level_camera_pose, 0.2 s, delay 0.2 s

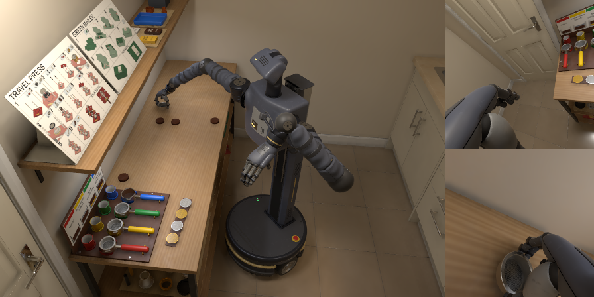R -417 1416 2053, 0 100 0, -89 0 45, 59, tips 15 8 125, 24 83 125, 7 81 125, -10 40 63, -21 39 56. L 114 956 946, 0 100 0, 83 0 56, 96, tips 15 12 123, 21 -106 124, 4 -106 125, -13 -107 122, -28 -104 102. Base. Camera 1440, -1 66 75, 100 1 0
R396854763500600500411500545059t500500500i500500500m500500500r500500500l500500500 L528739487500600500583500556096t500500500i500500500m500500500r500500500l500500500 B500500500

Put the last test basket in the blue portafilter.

R396846762500600500410500544043t500514499i499491499m500490498r500500496l500500497
